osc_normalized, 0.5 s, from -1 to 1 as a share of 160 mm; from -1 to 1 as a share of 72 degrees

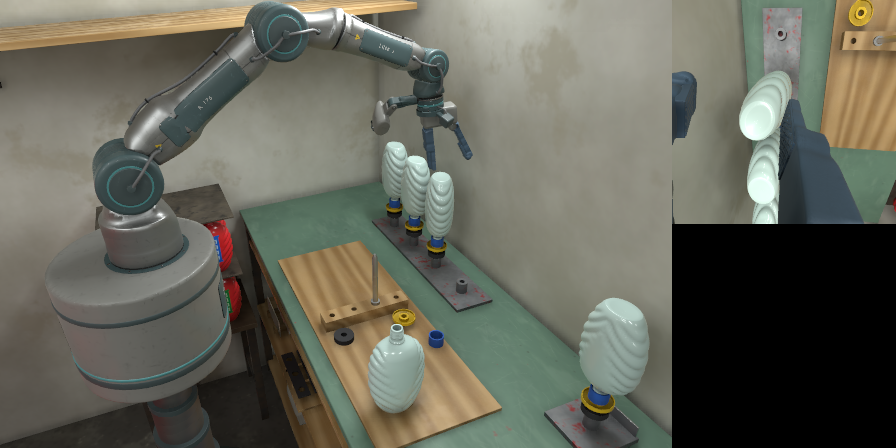R 751 34 358, 10 -6 -99, -95 28 -11, 76. Base. Camera 104 -1009 867, 29 82 -49, 93 -36 -5

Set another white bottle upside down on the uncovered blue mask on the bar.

[0.033, 0.247, -0.125, 0.043, 0.065, -0.064, -0.68, 0.000, 0.000, 0.000]
